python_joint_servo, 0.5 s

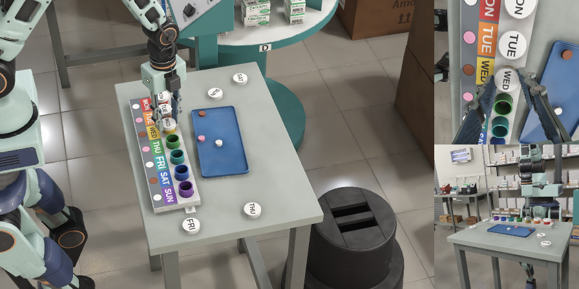R joints 3 31 13 125 -15 26 -91, 412 51 57, -1 0 -100, 92 38 -1, 39. Torso joints 421. Camera 226 -1313 1329, 16 69 -71, 97 -24 -1
arm.servo_j([0.060, 0.537, 0.223, 2.182, -0.269, 0.456, -1.587])
arm.gripper.move(0.039)
torso.move(0.421)

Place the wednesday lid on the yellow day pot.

arm.servo_j([0.059, 0.541, 0.222, 2.178, -0.270, 0.457, -1.586])
arm.gripper.move(0.054)
